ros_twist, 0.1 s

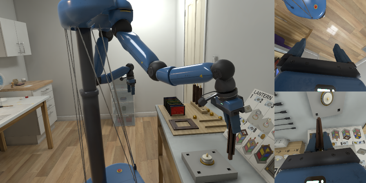R 301 -820 202, 25 -7 -97, 27 96 0, 23. L 271 244 110, 0 0 -100, 0 100 0, 94. Base. Camera -248 -1283 512, 34 91 -24, 93 -36 -5

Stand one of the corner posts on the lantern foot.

right_twist: {linear: {x: -0.011, y: -0.017, z: -0.052}, angular: {x: 0.01, y: 0.03, z: 0.01}}
right_gripper: {position: 0.000}
left_twist: {linear: {x: 0.000, y: 0.000, z: 0.000}, angular: {x: 0.00, y: 0.00, z: 0.00}}
left_gripper: {position: 0.094}
cmd_vel: {linear: {x: 0.000, y: 0.000}, angular: {z: 0.00}}
